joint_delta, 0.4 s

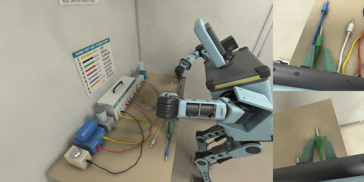R joints 137 68 -131 130 62 -104 -28, 371 -456 39, 0 -64 -77, -100 0 0, 24. L joints 131 27 -125 124 91 -100 10, 364 253 26, -6 66 -75, 99 11 1, 20. Torso joints 404. Base. Camera 305 816 729, 35 -75 -56, -93 -37 -9

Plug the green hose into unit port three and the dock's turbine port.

R456503514488469514503500 L496503497499490506500515 T497 B500500500
